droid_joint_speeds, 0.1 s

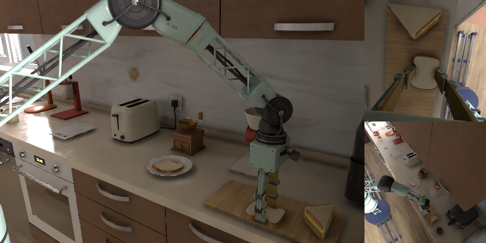R joints 45 51 82 0 47 46, 670 -649 43, 0 0 -100, -100 3 0, 68. Torso joints 171. Base. Camera -175 -943 636, 76 56 -32, 59 -81 -2

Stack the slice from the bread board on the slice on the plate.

[0.00, 0.02, -0.01, 0.00, -0.01, 0.00, 0.62, 0.000, 0.000, 0.000, 0.00]
